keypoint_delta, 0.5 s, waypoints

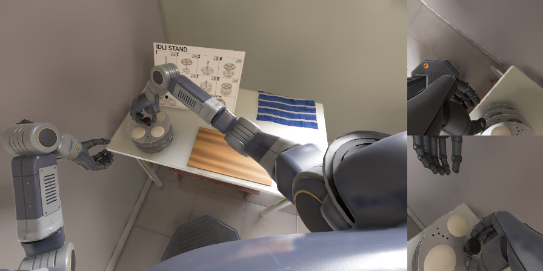R -227 557 423, 1 100 1, -100 1 -1, 35, tips 14 22 124, 21 72 125, 4 73 126, -12 73 121, -28 75 109. L -339 529 283, 35 61 71, 33 -79 52, 27, tips 15 -26 125, 21 -68 125, 4 -67 125, -12 -68 122, -28 -70 109. Base. Camera 710, 0 85 53, 100 0 0

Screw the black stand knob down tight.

R499499501487500512514499485t501503500i500493500m500492500r500494500l501494500 L500500500498504497501497502t500500500i500501500m500501500r500501499l500500500 B500500500
